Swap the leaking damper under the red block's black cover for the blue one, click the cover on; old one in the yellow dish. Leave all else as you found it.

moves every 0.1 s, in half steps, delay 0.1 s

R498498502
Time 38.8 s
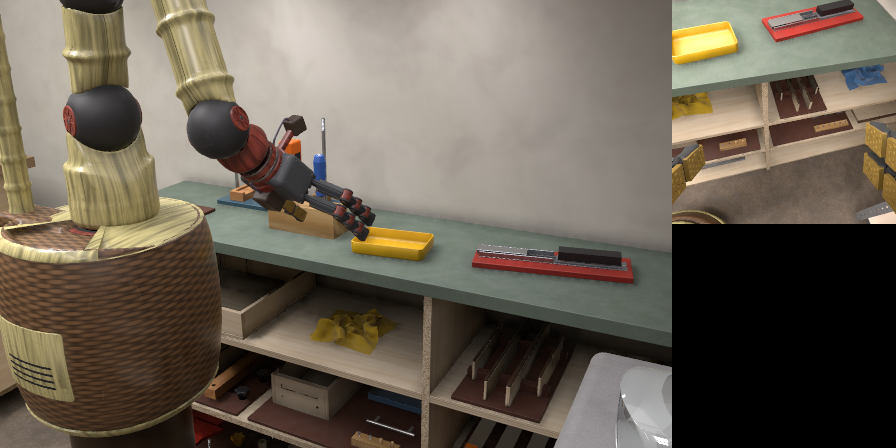C519 R501591512554567551574492433132e428455517

B501496500
B504486500
R502498500 B508472500
B511459500
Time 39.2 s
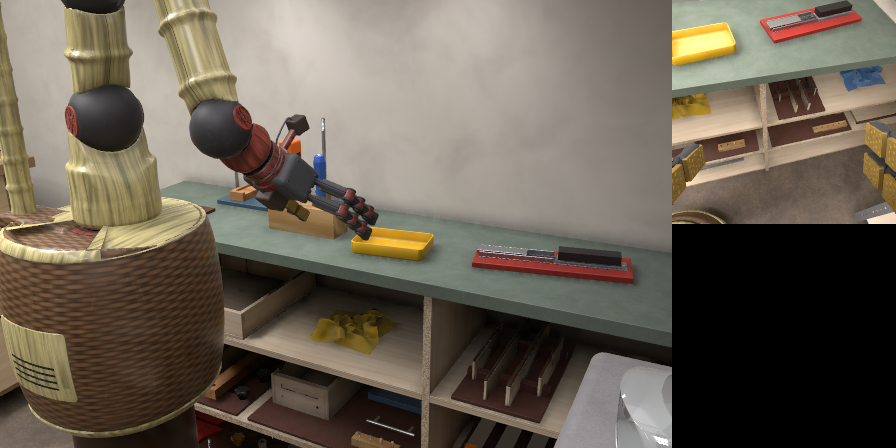C519 R503590511554567551573492433132e430455516

B513449500
B515444500
B515444500
B513449500
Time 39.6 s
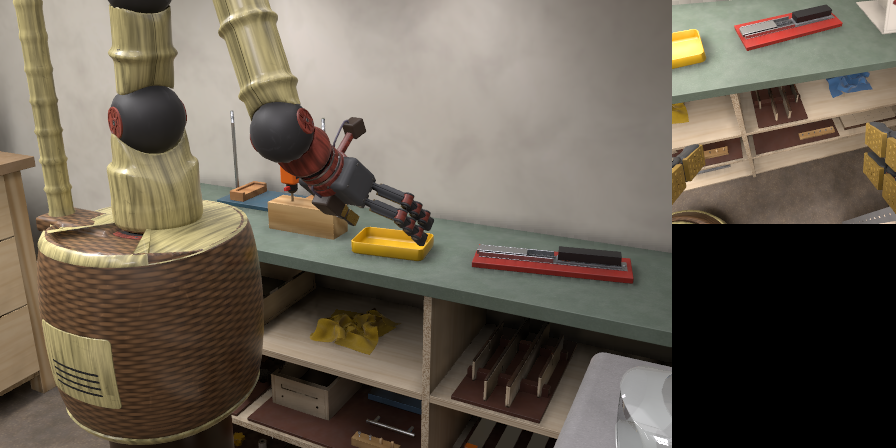C519 R526591505554567551574492433132e449455511

B511458500
B508471500
B504485500
hold
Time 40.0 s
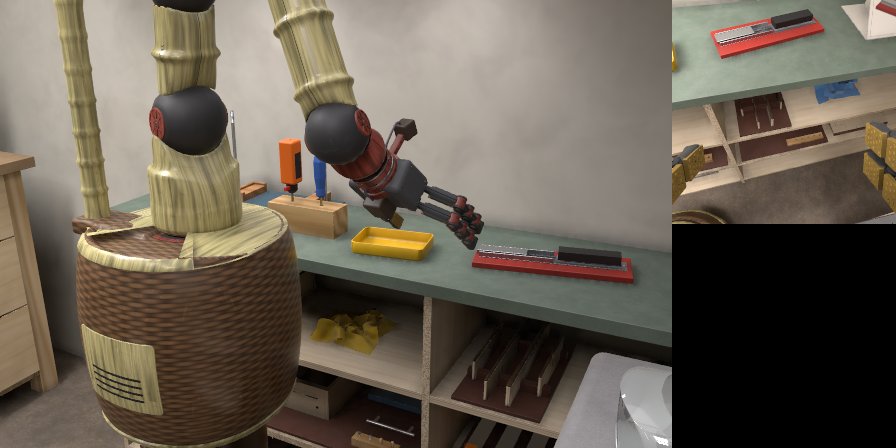C519 R542591501554567551574492433132e467455507

hold
hold
hold
hold
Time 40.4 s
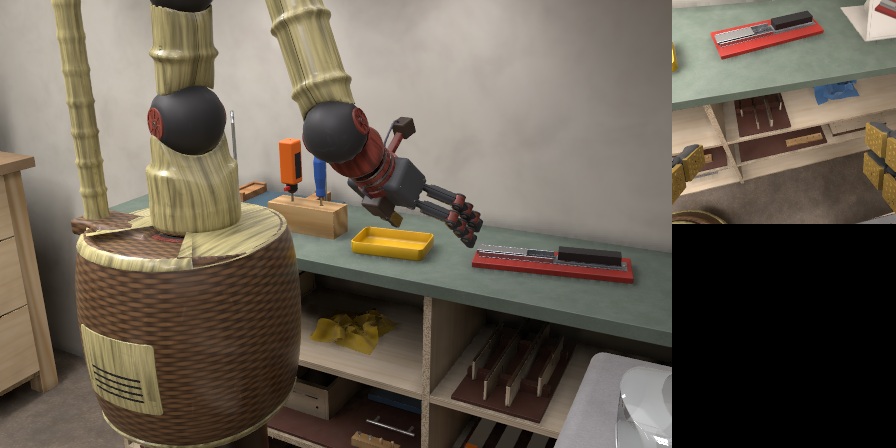C519 R540590501554567551574492433132e467455507

hold
hold
hold
hold
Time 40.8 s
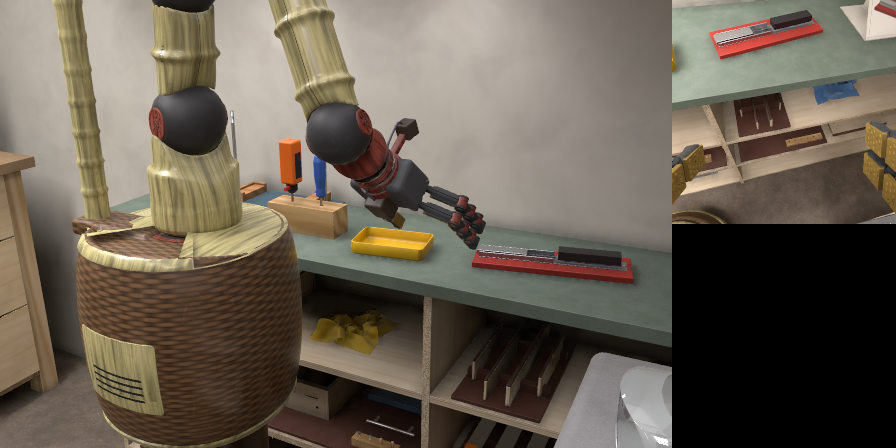C519 R541591501554567551574492433132e468455506

hold
R502498504498496500460
R506498508496488498460
R513500517492478496460
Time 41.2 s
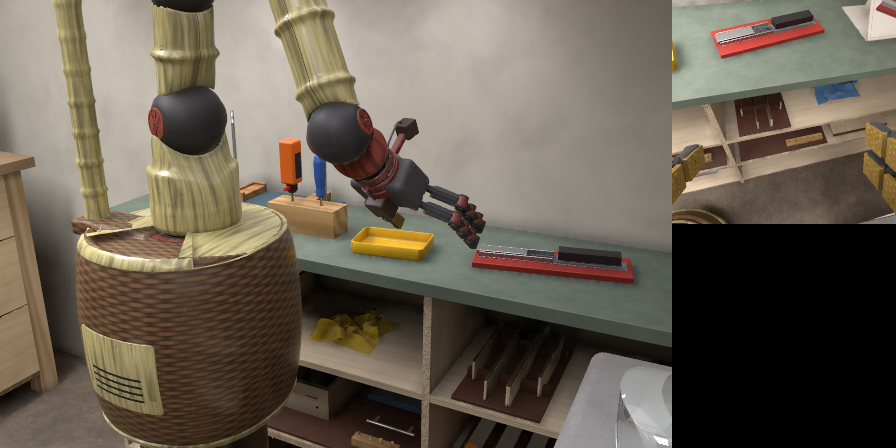C519 R541591501553567552575492434132e468455506

R519502523490468496500
R527502529486456493500
R532504536482446491500
R538504542480438489460
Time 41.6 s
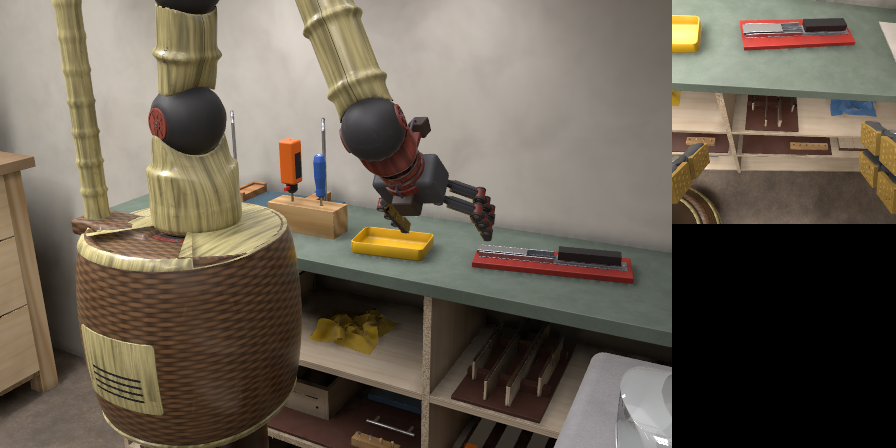C519 R546592506541570558589484457123e473457506

R542504544478432489460
R542506544478430489460
R542506544478430489460
R542504544478430489466
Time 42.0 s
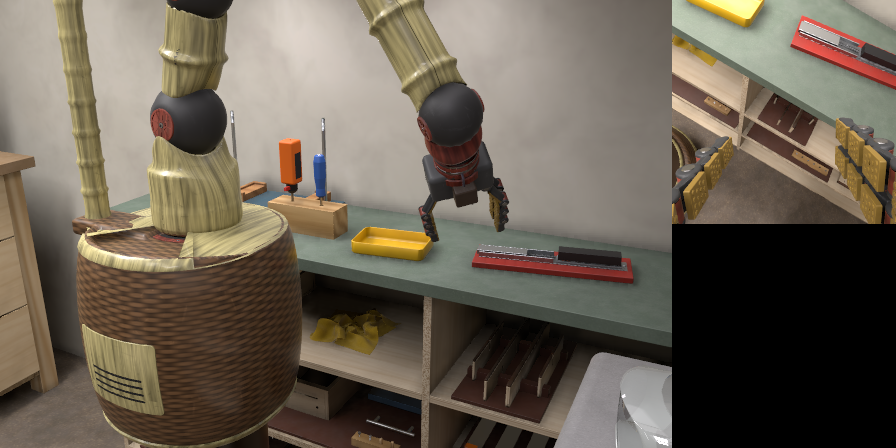C519 R555593515517577562596474507088e484460508

R542504542479430487500
R542506542479432487500
R542506540478432489500
R542504542478430489500
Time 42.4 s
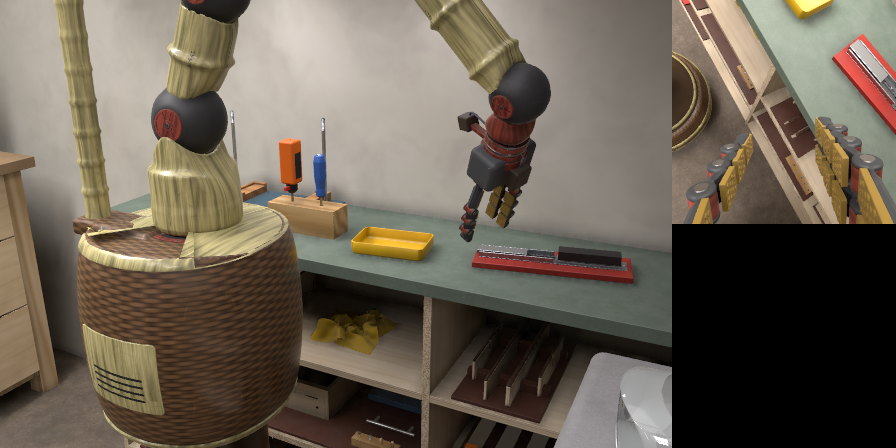C519 R564595524494586551578472556058e496464515

R544504540478430489500
R544504540478430489500
R542504540478430489500
R542504540478430489500
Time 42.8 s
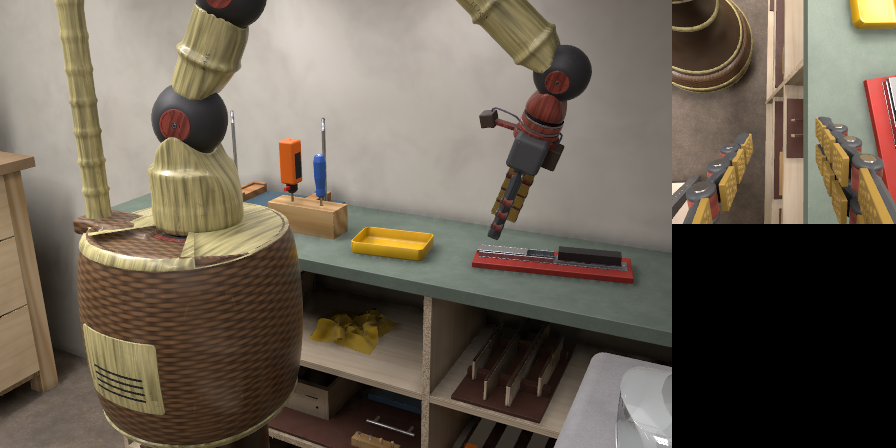C519 R574597532479593530538479590058e506467525

R544504538478430491500
R544504538478430491500
R544506540478430491500
R544504540478430491500
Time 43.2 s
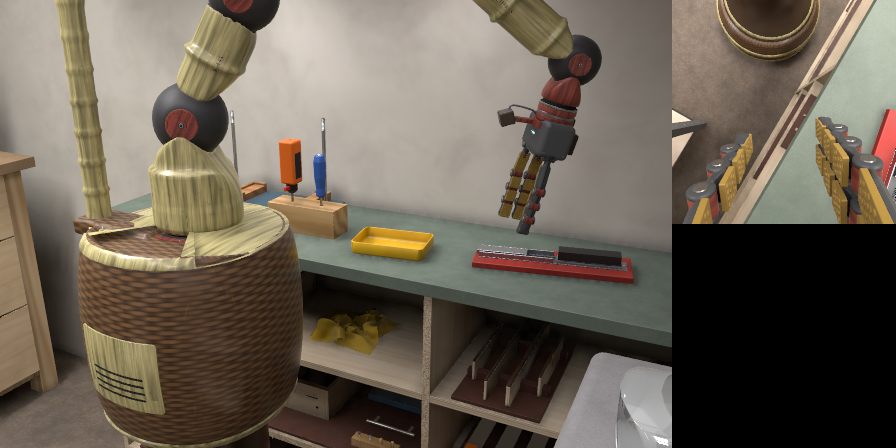C519 R583598541476597504487493599058e512471537

R546502540478430491500
R546502540478430493500
R546504540476430493500
R546504540476430493500
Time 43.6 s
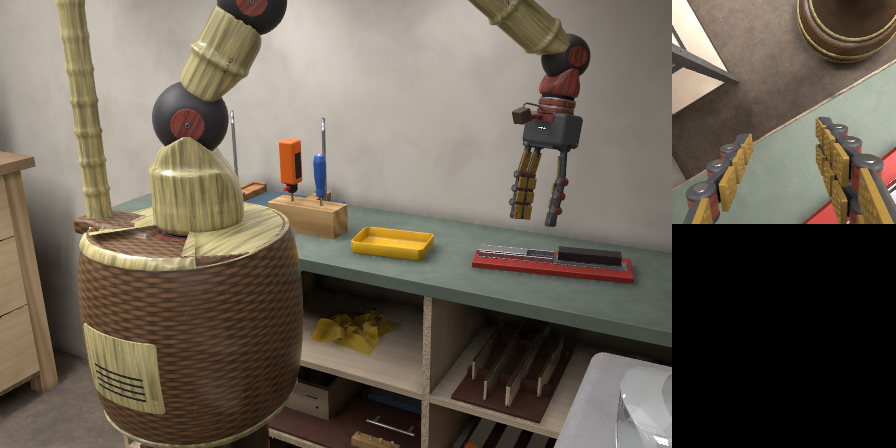C519 R593600549485597479441509580058e516475549

R546504540476430495500
R546504540476430495500
R548504540476428495500
R546506540476428497500
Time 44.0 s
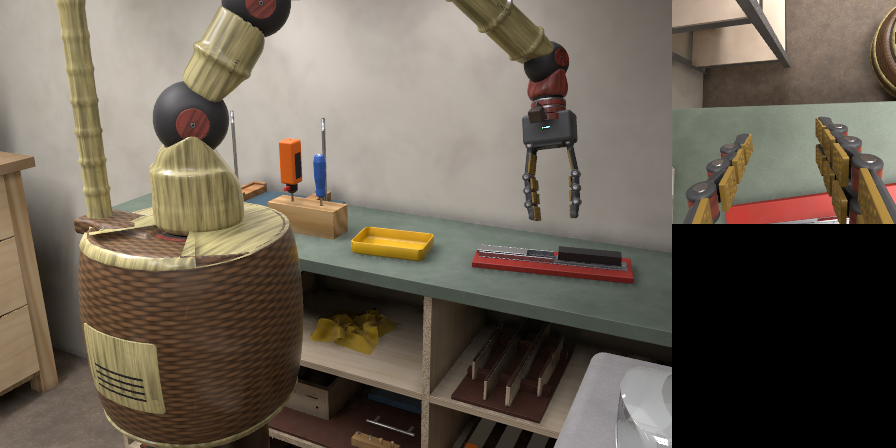C519 R604601558504591460410521539058e517479560

R546506540476430497500
R548508542476430497500
R548508542476430497500
R546510542476430499500
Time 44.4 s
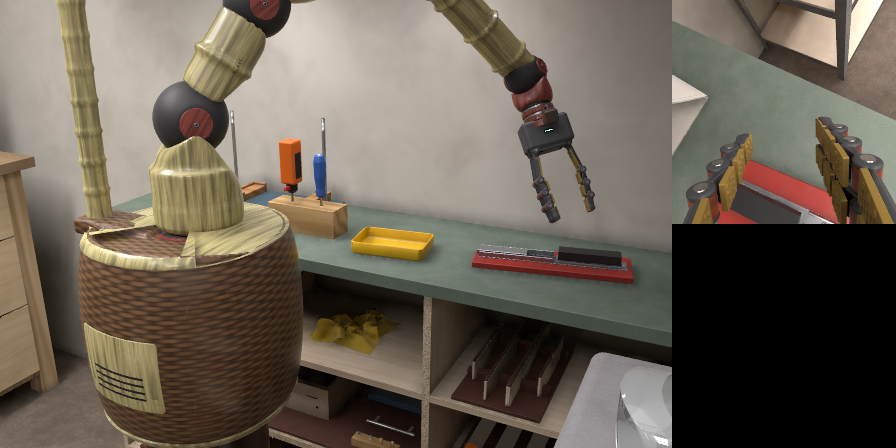C519 R614604567528583453404524487058e517481568

R546512542476430499500
R544514540476430499500
R542516538476432499500
R536518534478438501500
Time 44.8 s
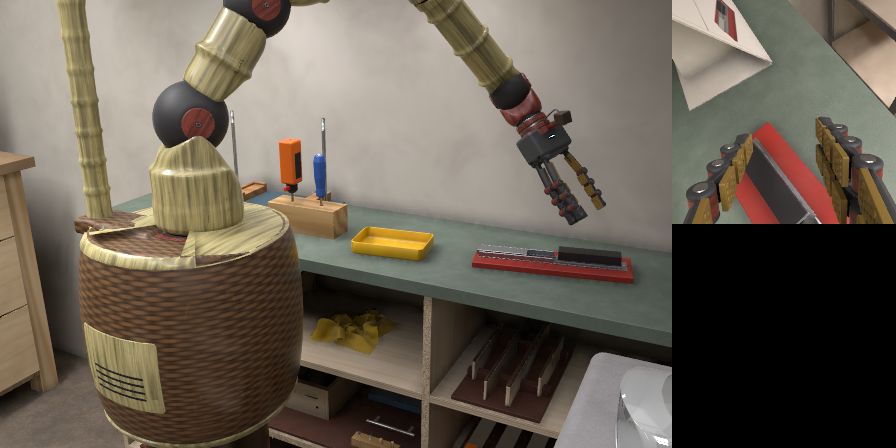C519 R625606576551576458423517439058e517485573

R531522529482446503500
R525520521484454503500
R517522515486460501500
R510520508490468502500
